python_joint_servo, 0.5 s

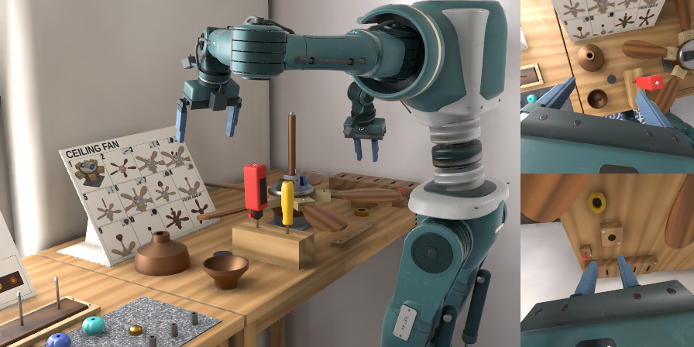R joints 80 65 -108 122 58 -87 -36, 358 -341 944, 6 -36 -93, 99 17 0, 36. L joints 102 74 -100 119 87 -71 20, 446 297 1103, 31 -15 -94, -42 -91 0, 110. Torso joints 504. Base. Camera -469 1431 1358, 55 -80 -23, -83 -56 -1
right.servo_j([1.389, 1.135, -1.879, 2.133, 1.008, -1.521, -0.626])
right.gripper.move(0.036)
left.servo_j([1.776, 1.295, -1.739, 2.069, 1.516, -1.237, 0.351])
left.gripper.move(0.110)
torso.move(0.504)
base.move(0.000, 0.000, 0.000)

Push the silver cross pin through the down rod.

right.servo_j([1.245, 1.157, -2.116, 2.139, 0.579, -1.642, -0.427])
left.servo_j([1.776, 1.295, -1.739, 2.068, 1.516, -1.238, 0.351])
